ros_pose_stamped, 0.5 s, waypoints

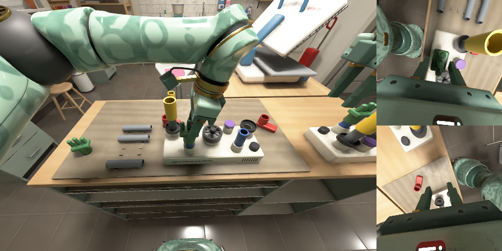R 413 -387 255, -8 1 -100, -98 19 8, 38. L 401 -20 171, 0 25 -97, 100 -1 0, 47. Base. Camera 165 -3 427, 69 -2 -72, -3 -100 0
right_pose: {position: {x: 0.4135, y: -0.3870, z: 0.2549}, orientation: {x: 0.637, y: -0.770, z: -0.027, w: 0.027}}
right_gripper: {position: 0.0383}
left_pose: {position: {x: 0.4007, y: -0.0201, z: 0.1711}, orientation: {x: -0.706, y: -0.697, z: -0.090, w: 0.091}}
left_gripper: {position: 0.0472}
base: {forward: 0.0000, left: 0.0000, turn_left: 0.000}

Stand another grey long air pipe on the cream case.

right_pose: {position: {x: 0.4134, y: -0.3868, z: 0.2549}, orientation: {x: 0.637, y: -0.770, z: -0.027, w: 0.027}}
left_pose: {position: {x: 0.3907, y: 0.0689, z: 0.2045}, orientation: {x: -0.710, y: -0.704, z: 0.005, w: -0.001}}
left_gripper: {position: 0.0422}
base: {forward: -0.0001, left: 0.0001, turn_left: 0.000}
